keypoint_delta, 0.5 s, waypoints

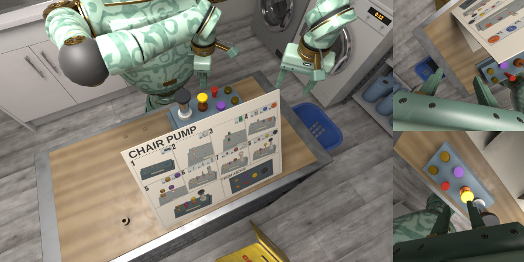R 8 539 493, 1 100 0, -10 0 -99, 36. L 259 486 409, 0 100 0, -93 0 36, 65. Base. Camera 729, -3 87 49, 100 3 0

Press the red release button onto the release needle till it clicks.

R458463470499501499499501499 L500500500499500500499500500 B500500500
